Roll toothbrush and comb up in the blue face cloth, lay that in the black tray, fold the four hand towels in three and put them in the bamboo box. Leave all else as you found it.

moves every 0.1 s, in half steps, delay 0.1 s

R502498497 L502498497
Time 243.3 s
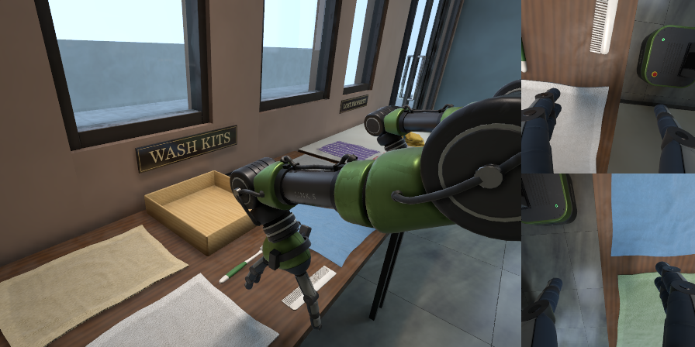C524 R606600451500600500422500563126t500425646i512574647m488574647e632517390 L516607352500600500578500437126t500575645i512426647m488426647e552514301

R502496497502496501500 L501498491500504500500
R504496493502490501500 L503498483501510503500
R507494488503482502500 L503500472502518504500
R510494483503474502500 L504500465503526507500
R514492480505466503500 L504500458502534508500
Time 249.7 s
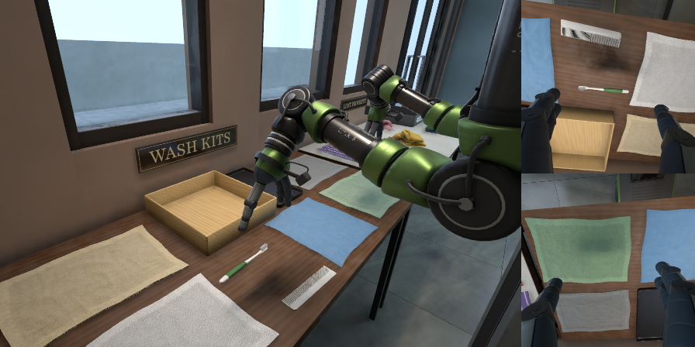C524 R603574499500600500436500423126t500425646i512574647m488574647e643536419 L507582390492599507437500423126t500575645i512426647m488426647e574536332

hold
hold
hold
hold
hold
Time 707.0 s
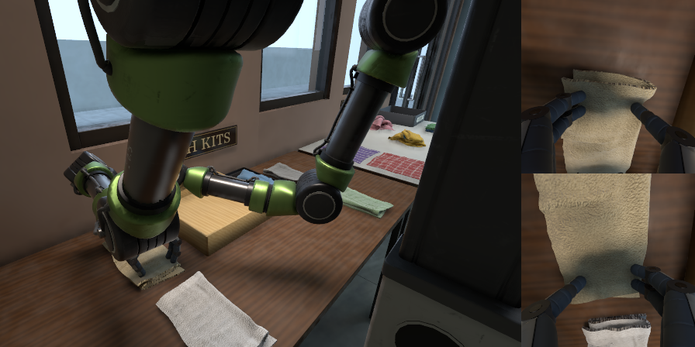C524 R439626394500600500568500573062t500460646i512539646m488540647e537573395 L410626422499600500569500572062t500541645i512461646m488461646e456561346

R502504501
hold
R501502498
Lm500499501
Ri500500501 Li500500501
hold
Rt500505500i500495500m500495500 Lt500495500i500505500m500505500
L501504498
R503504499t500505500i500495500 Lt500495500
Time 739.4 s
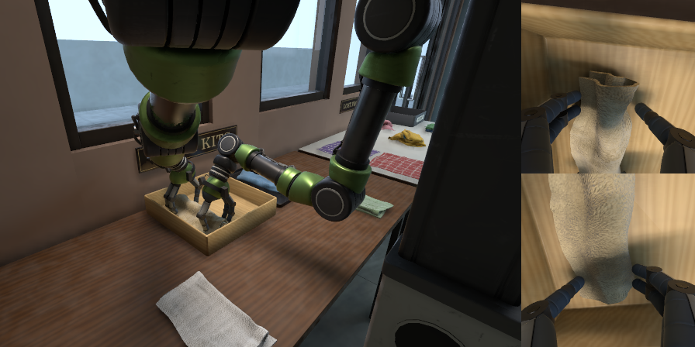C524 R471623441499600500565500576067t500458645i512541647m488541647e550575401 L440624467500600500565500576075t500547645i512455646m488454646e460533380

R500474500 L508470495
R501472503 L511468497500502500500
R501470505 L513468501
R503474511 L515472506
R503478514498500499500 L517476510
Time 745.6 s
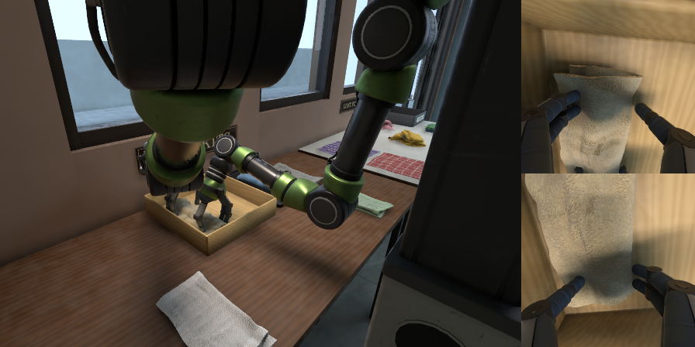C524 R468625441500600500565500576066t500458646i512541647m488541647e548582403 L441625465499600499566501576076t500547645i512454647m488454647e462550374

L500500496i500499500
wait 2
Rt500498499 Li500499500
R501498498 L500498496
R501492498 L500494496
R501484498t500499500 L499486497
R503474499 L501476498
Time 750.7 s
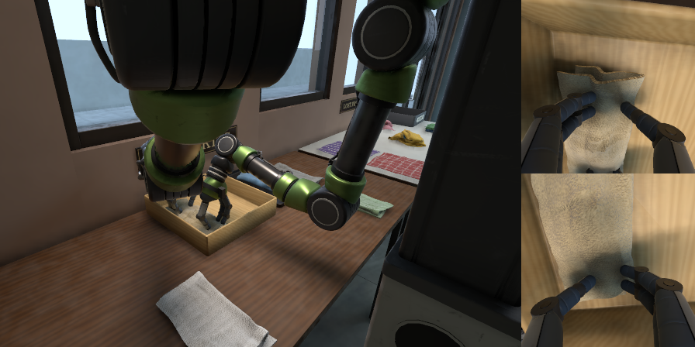C524 R469624440500600500565500576034t500474645i512525647m488525647e549582402 L440624464500600500565500576034t500526645i512475647m488475646e462552372

R499502497 L501502498
hold
hold
R501502498
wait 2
L502502497
Lm500498501
Rm500501500
Lt500501501
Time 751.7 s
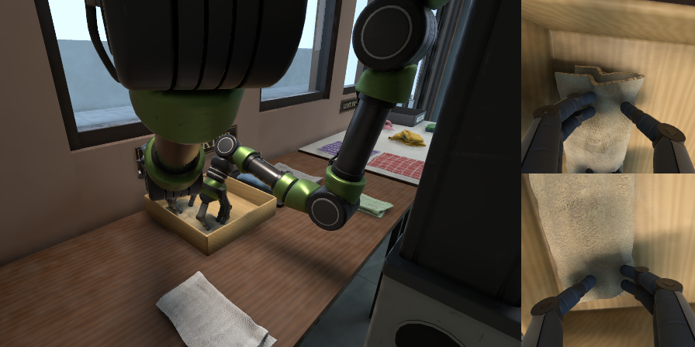C524 R469624440500600500565500576034t500474645i512525647m488525646e549582402 L440624464500600500565500576034t500526645i512475647m488475647e462551373

Rt500492501i500508500m500508500 Lt500509501i500492500m500491501
Rt500489501i500511500m500511500 L499502497t500511500i500490499m500488500
R501502498t500488500i500512500m500512500 Lt500511499i500489499m500487500
Rt500491500m500509500 Lt500508500i500491500m500490500
Ri500501500m500501500 L500502496t500503500m500492500
Rt500502500i500497500m500497500 Lt500496500i500501501m500501500
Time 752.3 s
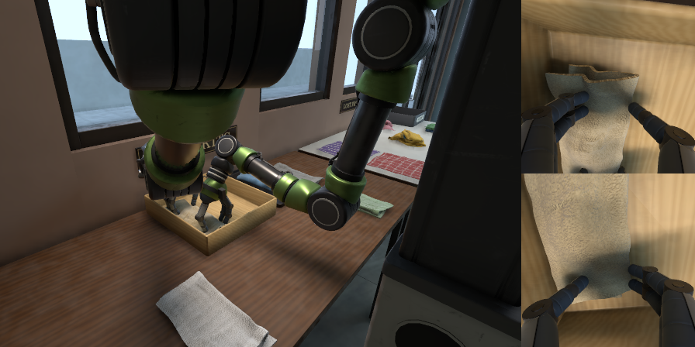C524 R469625440500600500565500576057t500463646i512536647m488537647e549582402 L440625464500600500565500576056t500538646i512465646m488464646e462551373

R499502497t500514498i500489499m500489499 Lt500485497i500511499m500512499
Rt500525493i500482496m500482496 L500504496t500474493i500520496m500521496
Rt500530490i500479494m500479494 Lt500472491i500523495m500524495
Rt500519494i500485496m500485496 Lt500483495i500516497
Rt500505500i500494500m500494500 Lt500495501i500508500m500508500
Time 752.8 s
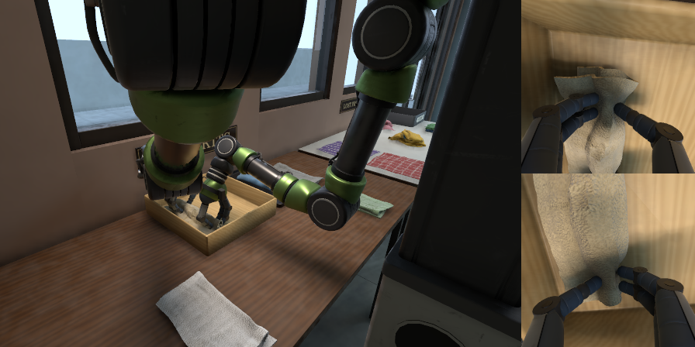C524 R469625440500600500565500576015t500487639i512518643m488519643e549582402 L440625464500600500565500576014t500513639i512482643m488482643e462551373

R501500498t500497504i500499502m500499502 Lt500503504i500502502m500503502
R501502498t500496504i500501502m500501502 L502502497t500504504i500500502m500501502
Rt500496503m500501502 Lt500504502
Rt500497502i500501501 Lt500502502
Rt500497502i500501501 Lt500502502m500500501
Ri500501501 Lt500502501i500499501m500499501
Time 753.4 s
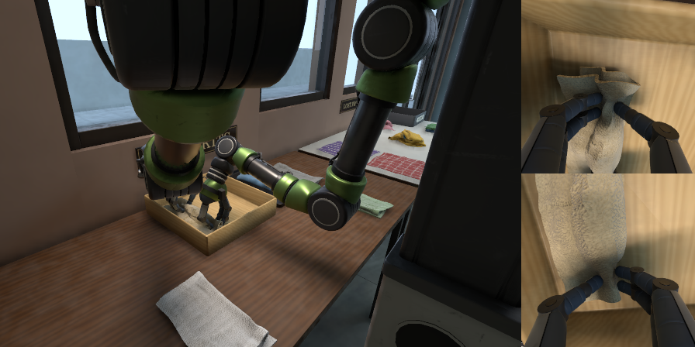C524 R469625440500600500565500576019t500483644i512519646m488519646e549582402 L440625464500600500565500576017t500517644i512483645m488484646e462551373

Rt500497501 Lt500502501
Rm500500501
Rt500498501
L502502497
Ri500501501
Ri500500501 Lt500501501i500499501
hold
hold
L500504496
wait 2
R501500498 L502500497
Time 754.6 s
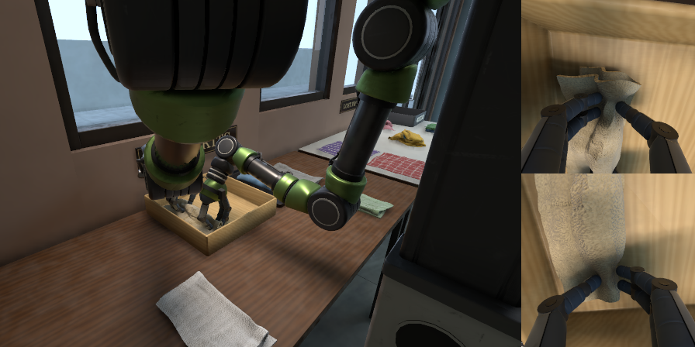C524 R469625440500600500565500576021t500482645i512520647m488520647e549582402 L440625464500600500565500576018t500519645i512483646m488483646e462551373

R501496498 L502496497
R501490498 L502492497
R499488497 L500490496
R499490497 L500490496
hold
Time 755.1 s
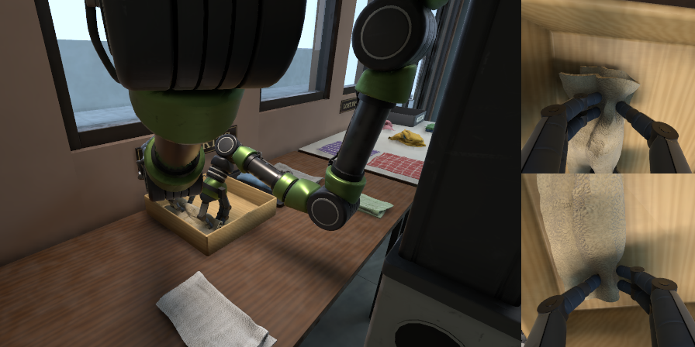C524 R469624440500600500565500576021t500481645i512520647m488520647e549582402 L440624464500600500565500576019t500519646i512483646m488483646e462552372

hold
R501498498 L501498498
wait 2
R499494497 L501492498
R499488497t500496500i500503500m500503500 L500486496t500504500i500496501m500496501
R499478495t500489501i500510500m500510500 L499478495t500511500i500489501m500489501
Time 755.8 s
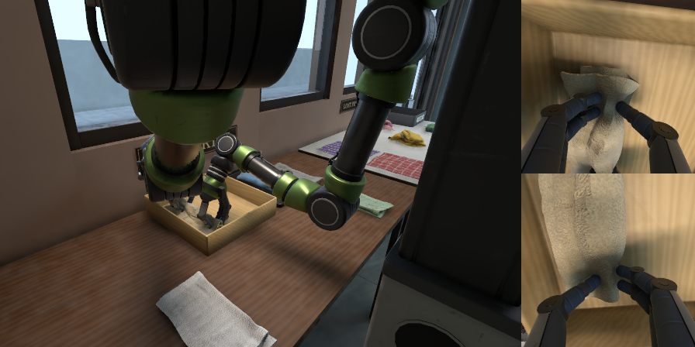C524 R469623440500600500565500576022t500481645i512520647m488520647e549582402 L440623464500600500565500576020t500519646i512482646m488483646e462552372

R499474495499502502500t500485500i500514500m500514500 L499474495499500502500t500515500i500484500m500484500
R498478492495502504500t500487500i500512500m500512500 L498478492495500504500t500513500m500486500
R498486492491500507500i500508500 L498486492493500508500i500491499
R498492492490500508500 L499492490491500511500
R498494492489500510500 L498494492491500511500
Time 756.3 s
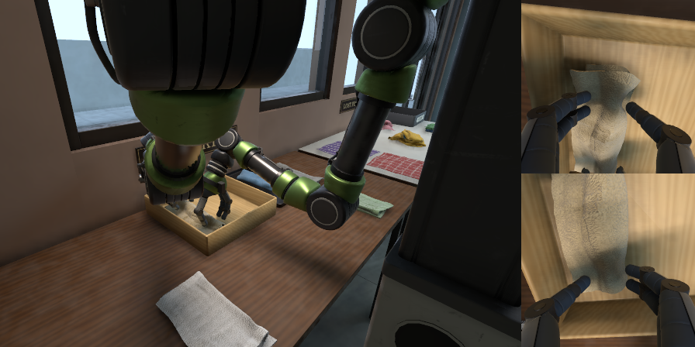C524 R468619439498600498565503576050t500465645i512533647m488533647e548582402 L439619463498600498565503576050t500535646i512467647m488467647e463553371

R499494490489500510500 L499494490491500511500
R497494489488500509500 L498494492491500511500
R499496490489500507500 L499494490491500511500
R498496492490500508500 L498494492491500511500
R498496492493500508500 L500496493493500508500
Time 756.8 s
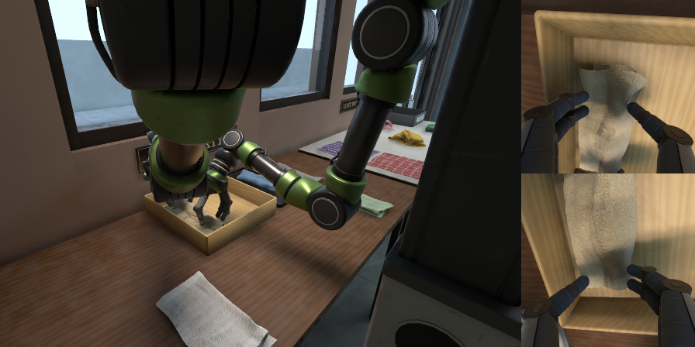C524 R468618437491599489565514575053t500464645i512534647m488534647e549582402 L438618461490599491564514576053t500536646i512465646m488466647e465552373

R499496495494500506500 L499496495494500506500
hold
R499498497
hold
hold
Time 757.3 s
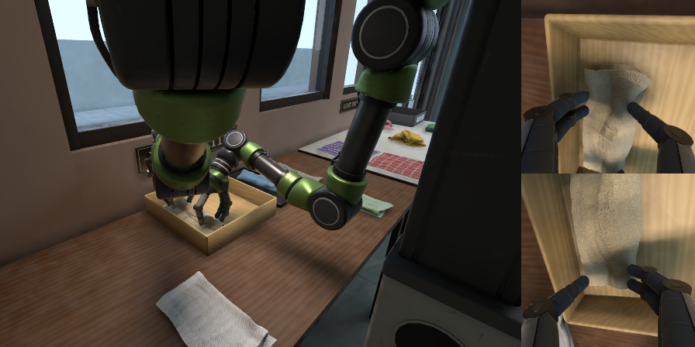C524 R467618436488598485564519575053t500464645i512535647m488534647e550583402 L438618461485598487563519575053t500536646i512465646m488466647e466551374

R499500495 L499500495
R498502492 L498502492
R494504490 L496504488
R494506490 L496506488
R495508492 L496508491
R499510495 L497508493
